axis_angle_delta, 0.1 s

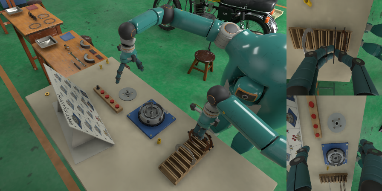R 524 -377 202, -1 -1 -100, -98 -19 2, 126, tips 0 -75 146, 12 74 147, -12 74 147. L 409 45 133, 1 -1 -100, -98 -20 -1, 0, tips 0 7 144, 12 -7 146, -12 -7 146. Base. Camera 863 310 848, -36 -59 -72, -86 51 1

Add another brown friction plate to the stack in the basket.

right position: 0.0 0.0 0.0; index: 0.0 0.0 0.0
left position: 0.0 -0.1 3.7; rotation: 0.06 -0.78 -0.62 4.1; thumb: 0.0 -2.7 -1.7; index: 0.0 2.2 -1.2; middle: 0.0 2.2 -1.2
base: 0.0 0.0 0.0
